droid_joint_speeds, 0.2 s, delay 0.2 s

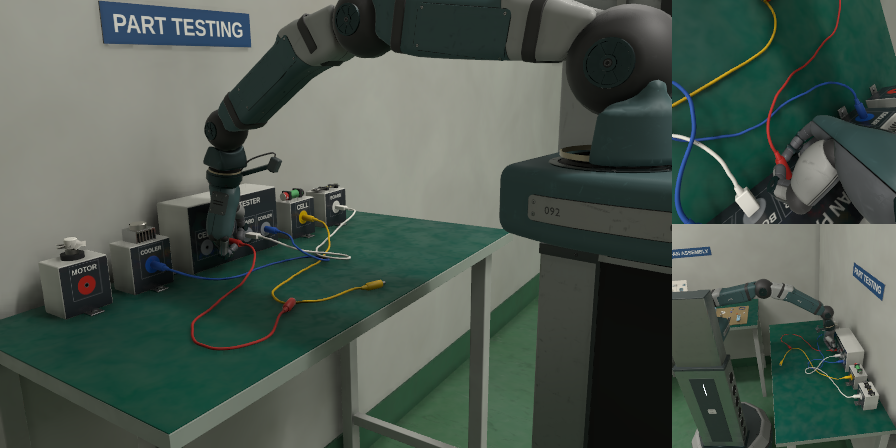R joints 86 72 50 47 -111, 70 -699 838, -54 -40 -74, 73 21 -65, 2, tips 19 34 107, 18 57 108, 6 45 62. Torso joints 671. Base. Camera 734 239 1148, -69 -69 -24, -70 71 -3

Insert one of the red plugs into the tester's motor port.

[0.00, 0.08, -0.15, 0.07, 0.00, 1.00, 0.005, 0.035, -0.030, 0.010, -0.032, -0.030, 0.000, 0.000, 0.000, 0.000, 0.000, 0.000, 0.00]
